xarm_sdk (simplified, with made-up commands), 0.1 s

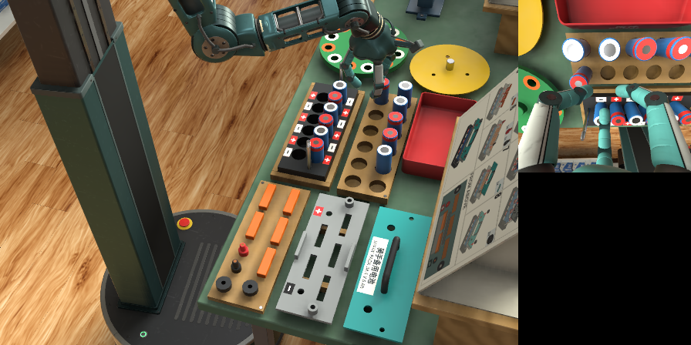R 465 163 101, 0 -1 -100, -61 -79 1, 40, tips 0 -29 152, 25 14 152, -24 14 153. Base. Camera 563 -1014 1114, -21 64 -74, 97 22 -8
arm.set_servo_cartesian([464.8, 162.9, 101.4, 179.6, -0.1, -37.4])
arm.set_gripper_position(233)
arm.move_thumb(0.0, -29.1, 152.4)
arm.move_index(24.5, 14.2, 152.3)
arm.move_middle(-24.4, 14.1, 152.6)
base.move(0.0, 0.0, 0.0)

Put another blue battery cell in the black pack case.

arm.set_servo_cartesian([482.1, 194.1, 100.3, 180.0, -0.3, -35.4])
arm.set_gripper_position(231)
arm.move_index(24.5, 14.4, 152.3)
arm.move_middle(-24.4, 14.4, 152.6)
